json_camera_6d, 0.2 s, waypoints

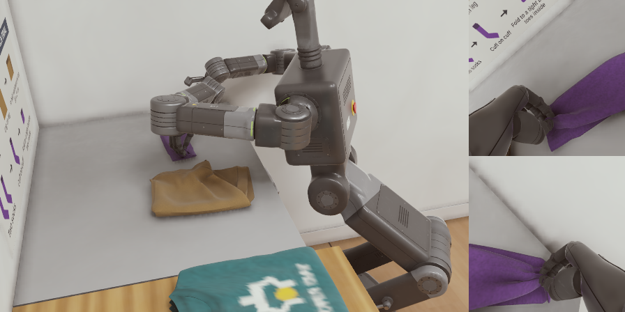R -115 -176 2153, 2 84 55, -45 -48 75, 0, tips 17 44 122, 21 58 126, 5 53 125, -13 49 122, -27 51 110. L -167 -24 1895, 5 86 51, 96 -18 20, 0, tips 15 -46 122, 22 -57 126, 4 -55 125, -13 -50 122, -27 -52 109. Base. Camera 1746, -5 -86 -50
{"right": {"position": [-0.115, -0.176, 2.153], "rotation": [-0.890, 0.265, -0.370, -0.455, -0.482, 0.749], "gripper": 0.000, "thumb": [0.017, 0.044, 0.122], "index": [0.021, 0.058, 0.126], "middle": [0.005, 0.053, 0.125], "ring": [-0.013, 0.049, 0.122], "little": [-0.027, 0.051, 0.110]}, "left": {"position": [-0.167, -0.024, 1.895], "rotation": [-0.260, -0.476, 0.840, 0.964, -0.177, 0.198], "gripper": 0.000, "thumb": [0.015, -0.046, 0.122], "index": [0.022, -0.057, 0.126], "middle": [0.004, -0.055, 0.125], "ring": [-0.013, -0.050, 0.122], "little": [-0.027, -0.052, 0.109]}, "base": [0.000, 0.000, 0.000]}

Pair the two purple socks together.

{"right": {"position": [-0.115, -0.174, 2.154], "rotation": [-0.886, 0.273, -0.375, -0.463, -0.472, 0.751], "gripper": 0.000, "thumb": [0.021, 0.078, 0.101], "index": [0.019, 0.033, 0.114], "middle": [0.005, 0.042, 0.119], "ring": [-0.013, 0.050, 0.122], "little": [-0.027, 0.052, 0.110]}, "left": {"position": [-0.167, -0.021, 1.897], "rotation": [-0.261, -0.476, 0.840, 0.964, -0.177, 0.199], "gripper": 0.000, "thumb": [0.021, -0.078, 0.102], "index": [0.019, -0.031, 0.114], "middle": [0.005, -0.044, 0.119], "ring": [-0.013, -0.050, 0.122], "little": [-0.027, -0.052, 0.109]}, "base": [0.000, 0.000, 0.000]}
